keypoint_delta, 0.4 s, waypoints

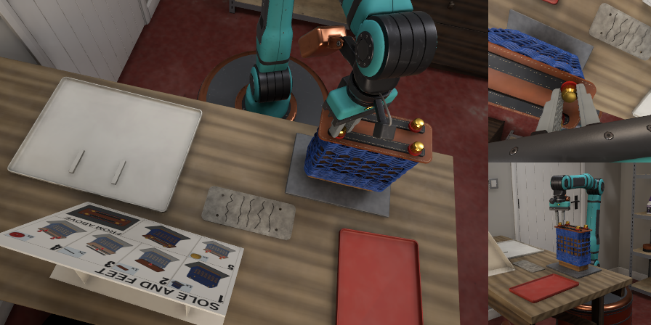R 222 557 326, 0 100 -1, -92 0 -38, 21. Base. Camera 826, 4 91 40, 100 -5 0

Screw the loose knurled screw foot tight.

R500500499498500522502500481 B500500500
